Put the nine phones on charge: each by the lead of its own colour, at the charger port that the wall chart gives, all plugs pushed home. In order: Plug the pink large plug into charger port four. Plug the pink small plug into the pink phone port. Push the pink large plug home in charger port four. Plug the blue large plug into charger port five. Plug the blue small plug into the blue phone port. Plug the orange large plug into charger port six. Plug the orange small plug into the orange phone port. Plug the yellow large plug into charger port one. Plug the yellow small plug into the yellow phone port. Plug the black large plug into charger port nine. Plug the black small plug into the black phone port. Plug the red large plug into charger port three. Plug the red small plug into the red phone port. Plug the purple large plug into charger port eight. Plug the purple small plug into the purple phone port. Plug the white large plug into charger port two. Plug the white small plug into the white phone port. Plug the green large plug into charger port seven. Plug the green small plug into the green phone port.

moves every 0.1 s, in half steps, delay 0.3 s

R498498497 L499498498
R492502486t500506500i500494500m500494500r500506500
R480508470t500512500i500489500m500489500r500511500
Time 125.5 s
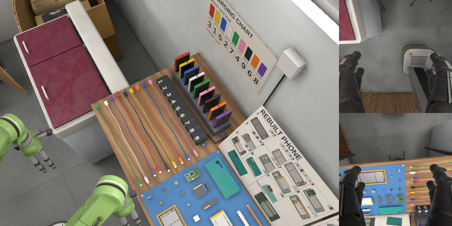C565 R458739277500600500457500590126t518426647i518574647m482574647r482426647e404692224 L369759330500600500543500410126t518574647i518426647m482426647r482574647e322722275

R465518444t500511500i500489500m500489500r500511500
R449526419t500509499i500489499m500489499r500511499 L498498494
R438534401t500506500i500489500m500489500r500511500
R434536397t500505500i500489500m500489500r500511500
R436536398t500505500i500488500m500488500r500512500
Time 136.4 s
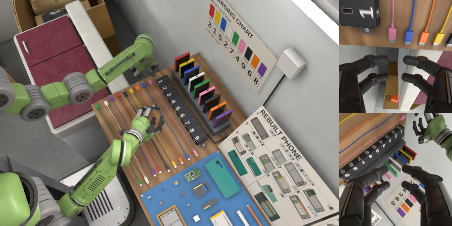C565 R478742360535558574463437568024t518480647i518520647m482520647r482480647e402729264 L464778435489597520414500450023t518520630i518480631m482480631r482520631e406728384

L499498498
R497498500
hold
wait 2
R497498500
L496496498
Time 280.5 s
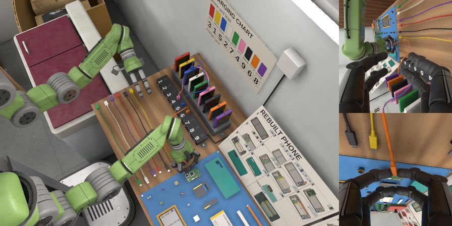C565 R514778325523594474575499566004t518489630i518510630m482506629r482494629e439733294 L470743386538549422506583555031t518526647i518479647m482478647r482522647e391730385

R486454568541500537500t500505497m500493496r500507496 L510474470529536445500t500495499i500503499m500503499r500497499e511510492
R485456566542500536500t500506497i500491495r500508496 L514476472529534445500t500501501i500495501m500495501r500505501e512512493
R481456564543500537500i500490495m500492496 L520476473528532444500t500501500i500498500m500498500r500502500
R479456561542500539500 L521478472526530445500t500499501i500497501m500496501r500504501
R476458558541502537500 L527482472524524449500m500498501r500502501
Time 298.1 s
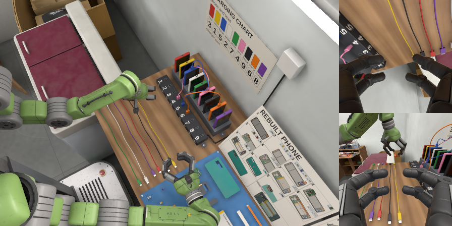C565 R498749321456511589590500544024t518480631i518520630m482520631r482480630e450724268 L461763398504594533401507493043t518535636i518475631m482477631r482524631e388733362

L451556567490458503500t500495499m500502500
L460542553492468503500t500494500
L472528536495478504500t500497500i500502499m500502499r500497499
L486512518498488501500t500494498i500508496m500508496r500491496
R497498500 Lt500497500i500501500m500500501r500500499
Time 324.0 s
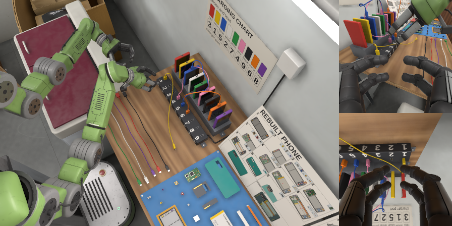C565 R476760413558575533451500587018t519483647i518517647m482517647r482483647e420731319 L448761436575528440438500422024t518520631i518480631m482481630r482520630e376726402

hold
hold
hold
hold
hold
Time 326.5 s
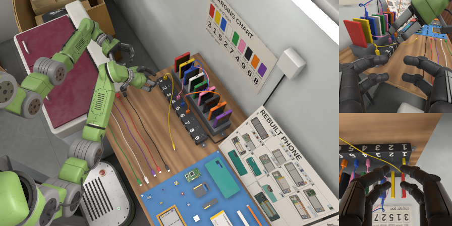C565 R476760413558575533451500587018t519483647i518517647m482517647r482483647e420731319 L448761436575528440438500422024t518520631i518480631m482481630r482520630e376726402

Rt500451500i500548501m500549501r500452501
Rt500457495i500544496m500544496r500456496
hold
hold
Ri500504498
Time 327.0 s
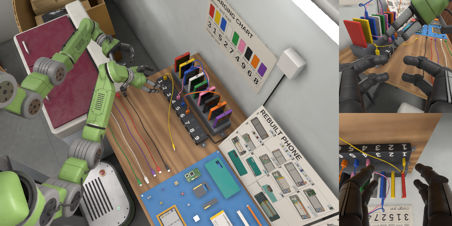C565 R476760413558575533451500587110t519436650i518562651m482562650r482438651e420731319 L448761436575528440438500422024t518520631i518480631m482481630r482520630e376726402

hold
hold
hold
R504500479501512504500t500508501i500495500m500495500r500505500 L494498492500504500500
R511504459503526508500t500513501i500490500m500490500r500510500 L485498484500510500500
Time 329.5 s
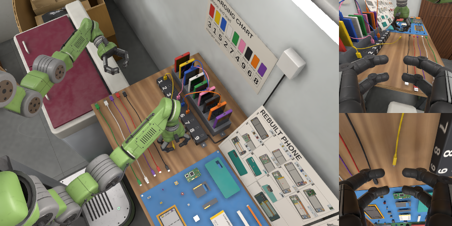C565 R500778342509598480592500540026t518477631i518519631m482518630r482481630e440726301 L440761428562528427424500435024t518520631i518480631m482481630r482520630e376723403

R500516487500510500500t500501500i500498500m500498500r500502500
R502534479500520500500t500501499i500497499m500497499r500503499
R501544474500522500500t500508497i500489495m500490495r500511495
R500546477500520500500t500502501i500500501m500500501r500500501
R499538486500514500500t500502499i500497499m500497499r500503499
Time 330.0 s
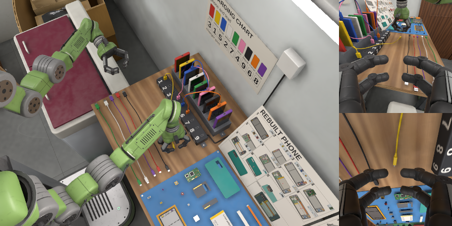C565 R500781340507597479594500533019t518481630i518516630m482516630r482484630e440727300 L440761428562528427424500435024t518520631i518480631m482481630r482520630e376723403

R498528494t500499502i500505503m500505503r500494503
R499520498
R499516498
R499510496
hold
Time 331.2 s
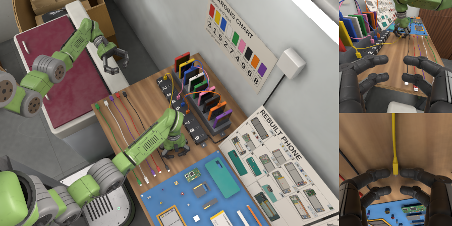C565 R500792337505597478597500523014t518485630i518515630m482515630r482484631e440731299 L440761428562528427424500435026t518521632i518479632m482479631r482521631e376723403

Lt500525499i500474499m500474499r500526499
Lm500487498
Lr500506499
hold
Rt500506500i500495500m500495500r500505500 L502496496504502495500t500490500i500506500m500505500r500494500
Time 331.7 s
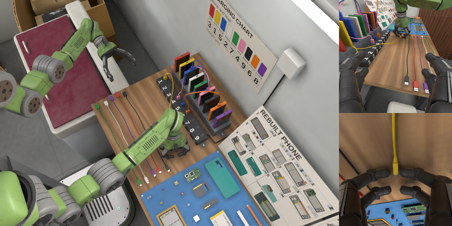C565 R500792337505597478597500523014t518485630i518515630m482515630r482484631e440731299 L440761428562528427424500435125t518571647i518429647m482429647r482571647e376723403

L506492491510506487500t500487500i500512500m500511500r500488500
Ri500495500r500505500 L512486486519512478500t500488500i500512500m500512500r500489500
Rt500503500i500495500m500495500r500505500 L520482480529518468500t500493500i500511500m500511500r500490500
Rt500498500i500501500m500495500r500505500 L525480476535524461500t500495500i500511500m500511500r500489500
R499500498i500501500m500495500r500505500 L526478475537526457500t500496500i500511500m500511500r500489500e517500492
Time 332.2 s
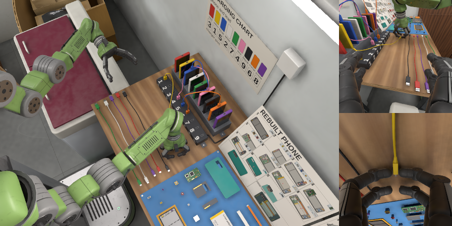C565 R500792337505597478597500523006t518490631i518512631m482512630r482488631e440731299 L441760427562528426422508438112t518563647i518435647m482434647r482565647e377724403

Rt500500499i500499499m500498500r500502500e502502503 L528476474538524454500t500495500i500511500m500511500r500489500e517496492
Rt500503499i500495498m500498498r500503498 L528476474538524454500t500494500i500511500m500511500r500489500e516496491
Rt500506498i500491496m500495496r500505496e501504502 L525476474539526455500t500493500i500511500m500511500r500489500e517490492
Rt500504498i500494497m500496497r500504497e501504502 L525476474539526455500t500492500i500511500m500511500r500489500e517488492
R500494497t500504498i500494497e501504502 L525476474539526455500t500491500i500512500m500512500r500489500e516488491
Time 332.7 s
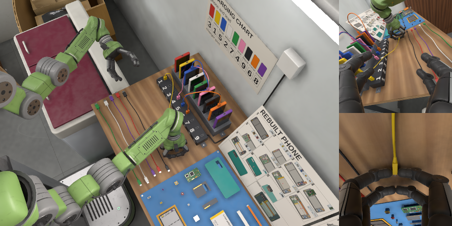C565 R500792337505597478597500523007t518489630i518511631m482507631r482493631e440731299 L448755421556530423424555465088t518555647i518451647m482451647r482550647e380724400

R500486497 L525476474539526455500t500491500i500512500m500512500r500488500
R499474498r500504498 L522476473538526454500t500491500i500512500m500512500r500488500
R497462500502500499500m500496498 L521476472536528455500t500491500i500513500m500512500r500487500
R498456507507498502500 L518476471538530454500t500488500i500507500m500511500r500488500
R497454522517494510500i500493497e507488502 L516476468538532454500t500488500i500506500m500506500r500494500e512494489
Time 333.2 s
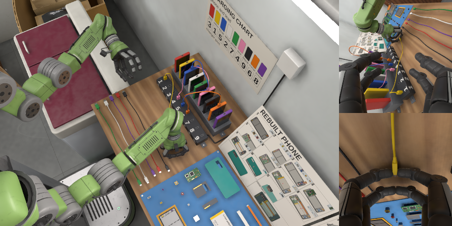C565 R500790337505597478597500523004t518490630i518510630m482506629r482494630e440731299 L455749415551536422451587508058t518542647i518468647m482467647r482533647e384722397

R498456537528488517500t500505497m500495497r500505497e511498502 L513476465536532455500t500487500i500504500m500504500r500496500e510482487
R499458548537486519500i500492496m500494497r500506496e517502502 L512476466535534453500t500497499i500505499m500505499r500495499e509476486
R498462554541484521500t500506496i500491495m500493496r500507496e518502501 L512476466535536451500t500495498i500510497m500510497r500490497e509478486
R495462556542484523500i500490495 L512476466534534452500t500498500i500501500m500501500r500499500e509486486
R495460556541484524500e521490502 L511476464534534452500t500494499i500504499m500504499r500496499e506492485
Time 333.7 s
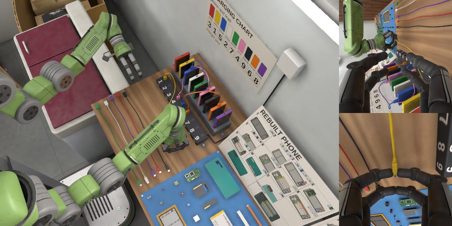C565 R500779344499600493595503530003t518490630i518510630m482506629r482494629e443729299 L460743407545543422498588547030t518524647i518479647m482479647r482521647e386720393

R496460558542484523500t500506497 L512476466533534450500t500500501i500496501m500495501r500505501e508500487
R495462556542484523500 L515476466533534450500t500498501
R492460556544484522500 L519476468531532449500t500500501m500496501
R487462552544484522500 L519478468530530450500t500499500
R482464549542484523500 L519480468528528451500
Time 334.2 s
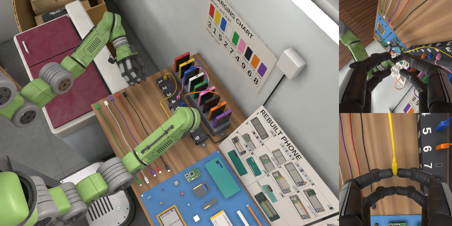C565 R498769361477593529589508546003t518490630i518509630m482506629r482494629e451726300 L463738398541548422551559563022t518521646i518483646m482483646r482517646e388719388

R481464547542484523500 L524482469526524455500
R479464548542484523500 L535490471523516460500
R481470542537488519500 L551500484517498472500
R487478530528492514500 L565506503509478486500
R492488516516494508500 L556508515504472495500
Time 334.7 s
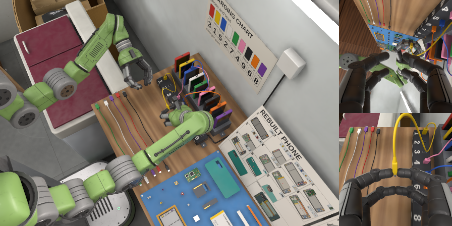C565 R493757377451566557578504563003t518490630i518509630m482506629r482494629e458723301 L471733390544550426583508555024t518520647i518481646m482480647r482520646e390725386

Re505450504 L527504510500482497500
R496496498503500500500
hold
hold
hold
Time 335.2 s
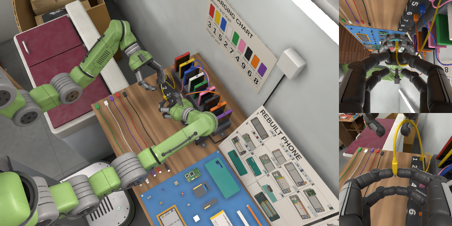C565 R491754382444555562575500566003t518490630i518509630m482506629r482494629e460722302 L483734391557550434576500565024t518520647i518480646m482480647r482520646e392730384

R499500498
L500500500
hold
L497498500
hold
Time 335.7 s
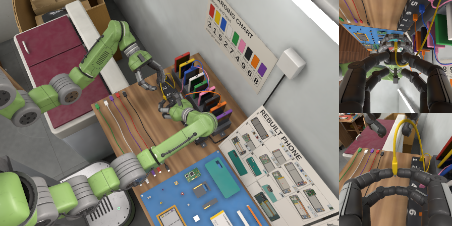C565 R491754382445554563575500566003t518490630i518509630m482506629r482494629e460722302 L482734392557550435575500566024t518520647i518480646m482480647r482520646e392730384

hold
L504506489496498498500
L511514482490494497500
L518520474490494497500
L523520470493496498500
L521518472496498498500
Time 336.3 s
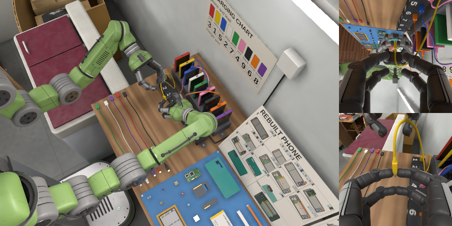C565 R491754382445555563575500566003t518490630i518509630m482506629r482494629e460722302 L484736390559547434574502567024t518520647i518480646m482480647r482520646e391732383

L518514477
L513510480
L509506486
L504502492
hold
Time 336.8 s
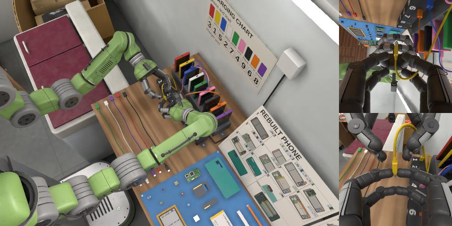C565 R491754382445554563575500566003t518490630i518509630m482506629r482494629e460722302 L489741384561544434573503569024t518520647i518480646m482480647r482520646e392735380

hold
Lt500495500i500504500m500505500r500495500
hold
Lt500495500i500504500m500505500
Lt500495500i500505500m500505500r500495500
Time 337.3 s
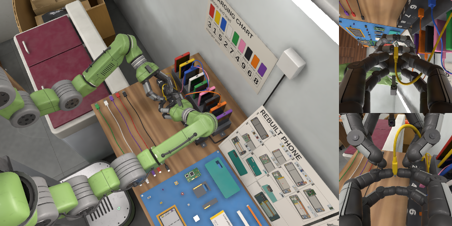C565 R491754382444554563575500566003t518490630i518509630m482506629r482494629e460722302 L490741383561544434573503569021t518518647i518481646m482482647r482518646e392735380

Lt500495500m500505500r500495500
Lt500494500i500505500m500505500
Lt500494500i500505500m500505500r500495500
Lt500494499i500505500m500505500r500495500
Lt500498499i500506500m500505500r500495500
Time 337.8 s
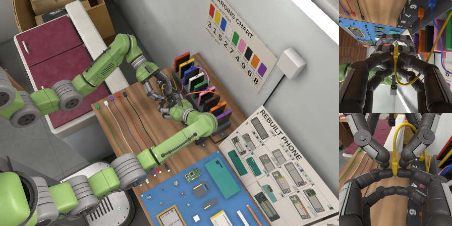C565 R491754382444554563575500566003t518490630i518509630m482506629r482494629e460722302 L490741383561544434573503569010t518512647i518486647m482489647r482512646e392735380

Li500506500m500506500r500495500
Li500502499m500506500r500495500
Li500501499m500506500r500494500
Lm500506499r500493499
Lt500492497i500512495m500512494r500488494
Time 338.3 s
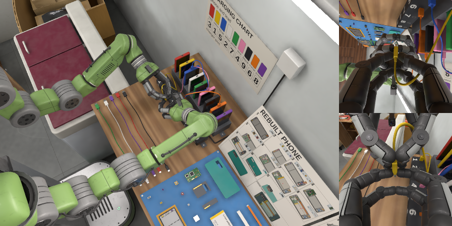C565 R491754382444554563575500566003t518490630i518509630m482506629r482494629e460722302 L490741383561544434573503569006t518511647i518489648m482494648r482507647e392735380

Lt500480490i500529485m500529481r500472482
Lt500471482i500542472m500542467r500459468
Lt501469480i500543468m500544463r500457465
Lt501471482i500540472m500541468r500460469
Lt501477488i500532480m500534477r500467478
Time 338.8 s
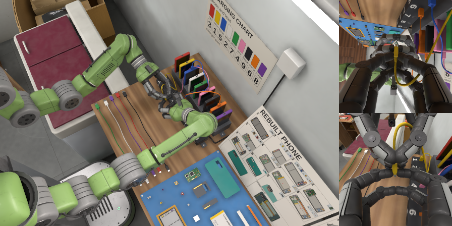C565 R491754382444554563575500566003t518490630i518509631m482506629r482494629e460722302 L490741383561544434573503569002t518509646i518492646m482496647r482505647e392735380

Lt500479489i500530482m500531479r500470480
Lt500476486i500534478m500535475r500466476
Lt500473484i500538475m500539471r500462472
Lt500474485i500536476m500538472r500463474
Lt500480490i500529484m500530481r500471482
Lt500485493i500522489m500523486r500478487
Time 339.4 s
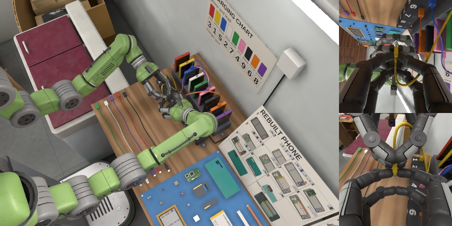C565 R491754382444554563575500566003t518490630i518509631m482506629r482494629e460722302 L490741383561544434573503569001t518509646i518492646m482496647r482505647e392735380

hold
Lt500482491i500527486m500528483r500473484
Lt500479488i500531482m500532479r500469480
Lt501476486i500534478m500535475r500465476
Rt500503498i500495497m500496498r500504498 Lt501472483i500539472m500540469r500460470
Rt500499500i500499500m500499500r500501500 Lt501477488i500533480m500534477r500467478
Ri500501500m500501500r500499500 Lt500482491i500527485m500528483r500473484
Rt500498500i500502500m500502500r500498500 Lt500484492i500524487m500525485r500475486
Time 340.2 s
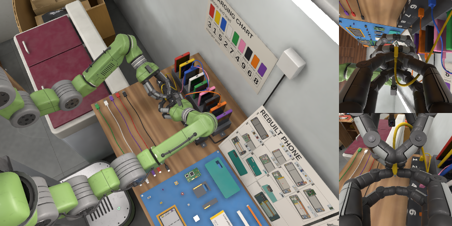C565 R491754382444554563575500566003t518490630i518509631m482506629r482494629e460722302 L490741383561544434573503569001t518509646i518492646m482496647r482505647e392735380

Rt500498500i500502500m500502500r500498500 Lt500480490i500529484m500530481r500471482
Rt500497500i500503500m500503500r500497500 Lt500481490i500527485m500528482r500472483
Rt500492499i500509499m500510500r500490500 Lt500485493i500522489m500524487r500477488
Rt500493500i500512500m500511501r500489501
Ri500511500
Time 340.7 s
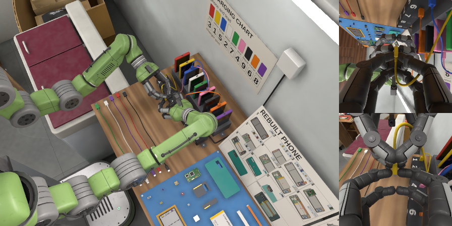C565 R491754382444554563575500566008t518487631i518511631m482508630r482491630e460722302 L490741383561544434573503569002t518509646i518492646m482496647r482505647e392735380

Ri500505500 Lm500524486r500477487
Ri500499500r500498500
hold
Rm500501500
hold
hold
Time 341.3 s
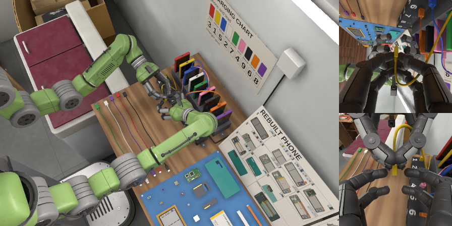C565 R491754382445554563575500566026t518480631i518522631m482519630r482481631e460722302 L490741383561544434573503569002t518510647i518491647m482496647r482506647e392735380

hold
R500498497
R504496492
R509494486
R514492479
R517492482501504502500 L501498502500496500500
R514492492504510502500 L502498509501488504500
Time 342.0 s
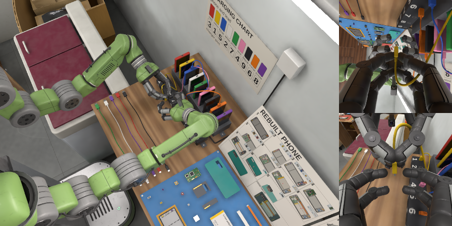C565 R493754380445554563575500566024t518480631i518520631m482520630r482480631e461722301 L490741383561544434573503569002t518510647i518491647m482496647r482506647e392735380

R507494500506510501500 L504496522502476509500
R501496502503506500500 L508494534504464512500
L511494542504458515500
L514494545504456515500t500483492i500525487m500526485r500475486
L515492546505454516500t500480490i500529484m500530481r500471482
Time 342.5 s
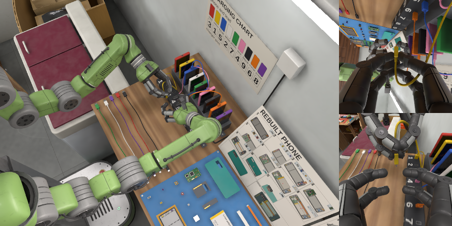C565 R496752379448552567579499562024t518480631i518520631m482520630r482480631e461722299 L492741389570550448557507582002t518510647i518491647m482496647r482506647e390736379

L515492546505452516500t500477487i500533480m500534477r500467478
R498500504504504502500 L514492545505452516500t500474485i500536476m500537473r500464474
R496500515508514504500 L514494545505454516500t500472482i500539472m500540468r500460470
R495500524510520503500 L515492546505454516500t500469480i500542468m500543464r500458466
R496498528511522504500 L517492545505452516500
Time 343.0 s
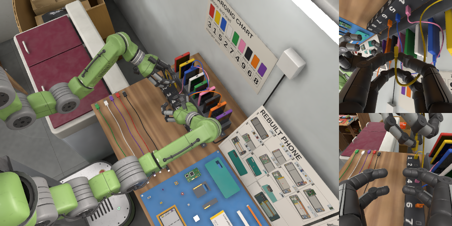C565 R496752380448551569579499561024t518480631i518520631m482520630r482480631e461723299 L496740402576561478521509597001t518509646i518492646m482496647r482505647e390735377

R498498527511522504500 L517494545505452516500
R498500527512522503500 L517494545505452516500
R497500530514522505500 L517494545505454516500
R496500531512524506500 L518494544505456516500
R495500529511524504500 L524496542502464513500
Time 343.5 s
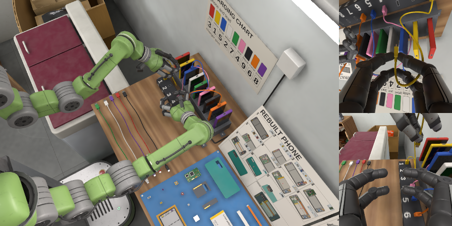C565 R496752387461543582590497544024t518480631i518520631m482520630r482480631e454730297 L501739415568572511478506597001t518509646i518492646m482496647r482505647e398729376

R496500528512522503500 L535498539502474509500
R496500528512522503500 L544500535502486506500
R496500531511522504500 L549502531
R496500525511520504500 L544502525
R496498518508516504500 L532500516
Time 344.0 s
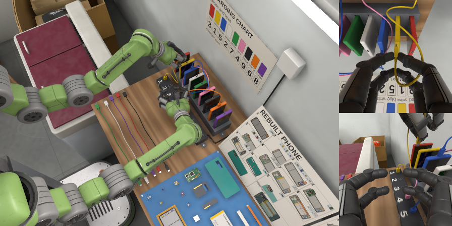C565 R496752396477532592597498525024t518480631i518520631m482520630r482480631e446737295 L509738427555578530451501587001t518509646i518492646m482496647r482505647e410720379

R497498512507512502500 L517502510502500499500
R496498511506510501500 L506504501
R496500508506508501500 L499504498t501475485i500536476m500537473r500464474
R497498502503504500500 Lt501481490i500529484m500530481r500471482
Lt500485493i500522489m500523487r500478488
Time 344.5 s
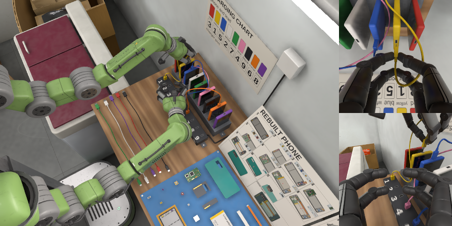C565 R496752402490525596599500510024t518480631i518520631m482520630r482480631e441740295 L517739432554578531451500587001t518509646i518492646m482496647r482505647e416715382

L499500498
hold
hold
hold
R497498500 L496496498
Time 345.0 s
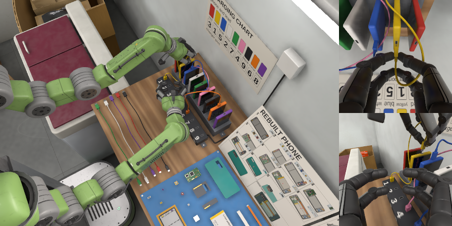C565 R496752402491524597600500509024t518480631i518520631m482520630r482480631e440741294 L517740432554578531451500587002t518510647i518492647m482496647r482506647e416716382

hold
R497498500
L499498498
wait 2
L496500498504498492500
L493504498506496485500
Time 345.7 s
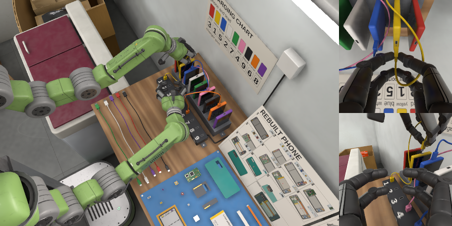C565 R496752402491524597600500509024t518480631i518520631m482520630r482480631e440741294 L517740432554578531451500587002t518510647i518492647m482496647r482506647e416716382

L495506496505496486500t500483492i500525487m500526485r500475486
L496504498504498492500t500485492i500522488m500524486r500477487
L499506498502498496500
L499508498
L499510498
